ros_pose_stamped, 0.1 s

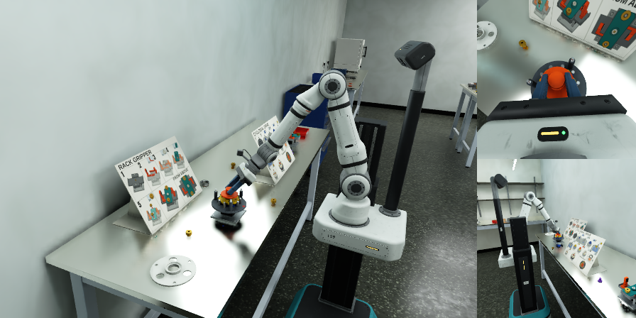R 235 -474 122, 45 -54 -71, -76 -64 1, 33. Base. Camera 1376 111 763, -84 -40 -36, -45 89 4
pose: {position: {x: 0.2355, y: -0.4744, z: 0.1217}, orientation: {x: 0.841, y: -0.388, z: 0.341, w: 0.164}}
gripper: {position: 0.0327}
base: {forward: 0.0000, left: 0.0000, turn_left: 0.000}

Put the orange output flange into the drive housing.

pose: {position: {x: 0.2355, y: -0.4744, z: 0.1125}, orientation: {x: 0.841, y: -0.388, z: 0.341, w: 0.164}}
gripper: {position: 0.0005}
base: {forward: 0.0003, left: 0.0000, turn_left: 0.000}
